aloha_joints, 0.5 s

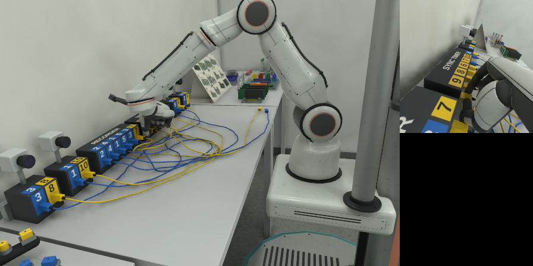R joints -16 24 103 -85 81 125, 676 -48 31, 37 -25 -90, -6 -97 24, 0, tips 21 52 154, 25 83 157, 9 64 89, -14 62 80, -31 59 72. Torso joints 344. Base. Camera 86 891 429, 35 -87 -36, -94 -34 -8
[-0.274, 0.418, 1.798, -1.482, 1.409, 2.176, 0.00, 0.021, 0.052, 0.154, 0.025, 0.083, 0.157, 0.009, 0.064, 0.089, -0.014, 0.062, 0.080, -0.031, 0.059, 0.072, 0.344, 0.000, 0.000, 0.000]

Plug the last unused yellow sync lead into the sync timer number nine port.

[-0.274, 0.414, 1.802, -1.482, 1.410, 2.175, 0.05, 0.021, 0.047, 0.154, 0.024, 0.088, 0.158, 0.009, 0.064, 0.089, -0.014, 0.062, 0.080, -0.030, 0.059, 0.072, 0.344, 0.000, 0.000, 0.001]
